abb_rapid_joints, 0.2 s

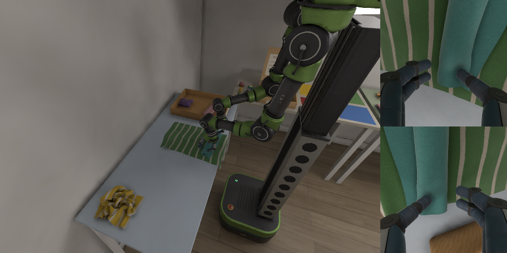R joints -22 -2 75 8 -94 22, 404 -90 843, 32 0 -95, 95 0 32, 38, tips 0 -28 145, 12 27 147, -12 27 146. L joints -21 0 73 7 -94 20, 418 96 843, 31 0 -95, -95 0 -31, 40, tips 0 29 145, 12 -28 147, -12 -28 147. Torso joints 844. Base. Camera 212 902 1760, 27 -70 -66, -93 -36 0
T_ROB_R: MoveAbsJ [-22.4,-1.6,75.3,8.0,-93.6,21.6], vmax, fine, tool0;
T_ROB_R: g_MoveTo 38.2;
T_ROB_R: Set_thumb [0.0,-28.1,145.2];
T_ROB_R: Set_index [11.5,27.2,146.6];
T_ROB_R: Set_middle [-11.5,27.3,146.3];
T_ROB_L: MoveAbsJ [-20.7,0.3,73.2,7.3,-93.8,19.9], vmax, fine, tool0;
T_ROB_L: g_MoveTo 39.7;
T_ROB_L: Set_thumb [0.0,29.1,145.3];
T_ROB_L: Set_index [11.5,-27.6,146.5];
T_ROB_L: Set_middle [-11.5,-27.8,146.7];
Set_torso [843.7];
Set_base [0.0,0.0,0.0];

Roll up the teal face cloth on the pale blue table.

T_ROB_R: MoveAbsJ [-22.7,-2.0,75.7,7.5,-92.3,21.9], vmax, fine, tool0;
T_ROB_R: g_MoveTo 50.6;
T_ROB_R: Set_thumb [0.0,-38.1,144.2];
T_ROB_R: Set_index [11.5,29.7,146.4];
T_ROB_R: Set_middle [-11.5,30.4,147.0];
T_ROB_L: MoveAbsJ [-20.8,-0.2,73.9,7.0,-92.7,19.9], vmax, fine, tool0;
T_ROB_L: g_MoveTo 49.9;
T_ROB_L: Set_thumb [0.0,36.8,144.7];
T_ROB_L: Set_index [11.5,-30.0,146.2];
T_ROB_L: Set_middle [-11.5,-30.3,146.4];
Set_base [0.0,0.1,0.0];
